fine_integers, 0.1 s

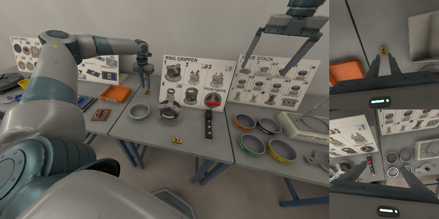R 703 -96 313, 0 0 -100, 0 -100 0, 128. L 643 489 60, 0 0 -100, 21 -98 0, 30. Base. Camera 126 42 521, 60 34 -72, 49 -87 0
70286,-9573,31312,31394,13,-33,12800,64327,48872,6036,-31219,-3390,29,3005,0,0,0

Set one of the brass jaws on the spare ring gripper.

70285,-9571,31300,31403,12,-17,12800,64480,48874,5284,-31178,-3523,-79,3005,2,0,0
